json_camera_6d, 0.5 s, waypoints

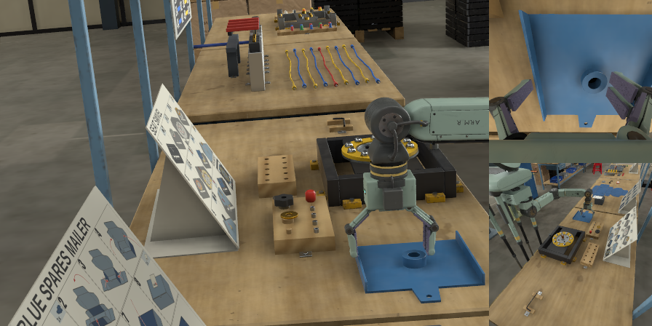R 263 161 1402, 8 95 29, 100 -7 -4, 120. Base. Camera 614, -9 -95 -29
{"arm": {"position": [0.263, 0.161, 1.402], "rotation": [0.019, -0.292, 0.956, 0.996, -0.074, -0.042], "gripper": 0.120}, "base": [0.000, 0.000, 0.000]}

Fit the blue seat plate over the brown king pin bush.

{"arm": {"position": [0.263, 0.164, 1.401], "rotation": [0.008, -0.298, 0.955, 0.996, -0.080, -0.033], "gripper": 0.120}, "base": [0.000, 0.000, 0.000]}
